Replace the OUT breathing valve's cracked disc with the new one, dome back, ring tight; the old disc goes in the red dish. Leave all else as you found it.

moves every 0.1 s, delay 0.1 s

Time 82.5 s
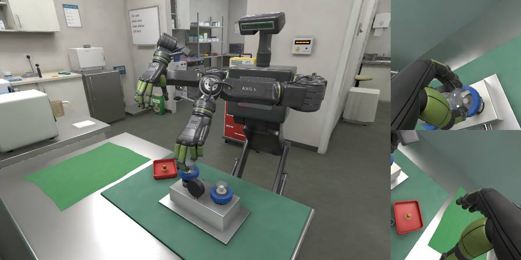C523 R461553440500600500448500415096t515488623i521606624m504606625r487607622l472604602e450543522 L491584380500600500550500586031t514475624i523430625m506428625r490457556l478458551e581542405

L502508501
L502507501
hold
hold
L502500500
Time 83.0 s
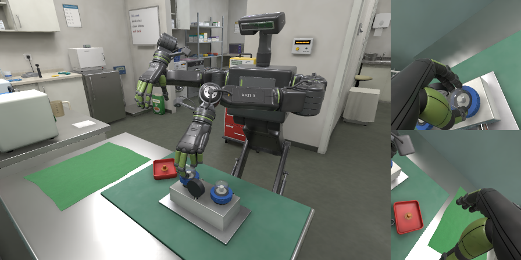C523 R461553440500600500448500415096t515488623i521606624m504606625r487607622l472604602e450543522 L491588380499600500550500586031t514475624i523430625m506428625r490457556l478458551e581544405

Lt501492499i500503500m500507498
Lt501494499m500505499
Lt500498500i500501500m500502500
Lt499500500i500499500m500499500
Lt500502500i500496500m500496500
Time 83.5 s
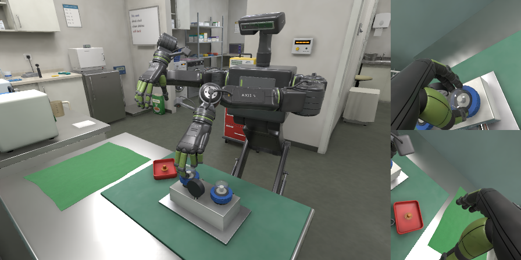C523 R461553440500600500448500415096t515488623i521606624m504606625r487607622l472604602e450543522 L491588380499600500550500586033t515477624i524430625m506428625r490457556l478458551e581544405

Lt500504500i500494500m500494500
Lt500516500i500486500m500486500r500500503l501502503
Lt500514500m500489500r500501504l500501503
Lm500493500r500502507l500501504
Lr500501504l500501502
